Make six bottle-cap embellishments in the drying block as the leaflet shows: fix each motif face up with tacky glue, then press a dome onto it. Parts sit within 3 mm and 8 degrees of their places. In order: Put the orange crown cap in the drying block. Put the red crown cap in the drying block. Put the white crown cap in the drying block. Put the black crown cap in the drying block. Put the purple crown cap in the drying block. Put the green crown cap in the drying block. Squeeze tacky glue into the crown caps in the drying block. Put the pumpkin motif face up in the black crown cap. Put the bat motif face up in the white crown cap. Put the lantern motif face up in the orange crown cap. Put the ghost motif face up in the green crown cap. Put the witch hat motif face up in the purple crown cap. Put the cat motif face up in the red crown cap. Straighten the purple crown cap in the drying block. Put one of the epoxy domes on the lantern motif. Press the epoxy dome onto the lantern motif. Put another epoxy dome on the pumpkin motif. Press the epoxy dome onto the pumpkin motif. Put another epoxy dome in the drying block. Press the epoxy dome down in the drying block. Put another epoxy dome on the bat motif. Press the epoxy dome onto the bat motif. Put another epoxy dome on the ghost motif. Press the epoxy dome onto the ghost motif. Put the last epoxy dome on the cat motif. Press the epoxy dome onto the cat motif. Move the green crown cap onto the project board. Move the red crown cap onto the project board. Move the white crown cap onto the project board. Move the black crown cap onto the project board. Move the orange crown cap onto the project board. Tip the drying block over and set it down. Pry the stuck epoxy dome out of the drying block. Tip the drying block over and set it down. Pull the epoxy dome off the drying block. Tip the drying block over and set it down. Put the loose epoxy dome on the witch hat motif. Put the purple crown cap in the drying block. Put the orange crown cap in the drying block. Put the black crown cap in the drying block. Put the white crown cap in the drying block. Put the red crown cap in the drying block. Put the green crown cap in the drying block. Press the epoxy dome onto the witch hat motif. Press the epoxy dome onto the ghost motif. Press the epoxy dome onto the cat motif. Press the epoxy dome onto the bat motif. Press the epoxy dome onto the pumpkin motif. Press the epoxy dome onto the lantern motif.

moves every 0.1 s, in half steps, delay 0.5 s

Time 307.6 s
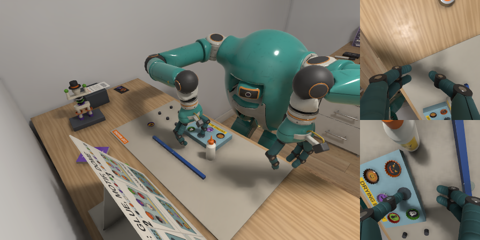C537 R505632400509599505411510455065t500459640i512540642m488540642e469586464 L566611347500600500404500473034t500526646i512475647m488475647e640563345

hold
Rt500500501
hold
hold
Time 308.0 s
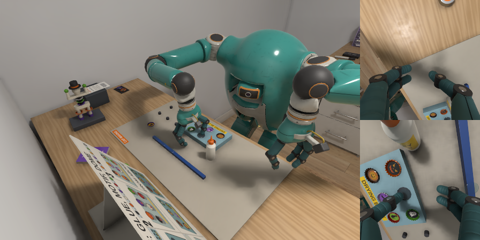C537 R505633400511599506411512455065t500459640i512540642m488540642e469587465 L566611347500600500404500473034t500526646i512475647m488475647e640563345

R500500500500500503500
R501500499497500506500
R500500497
hold
R497502500
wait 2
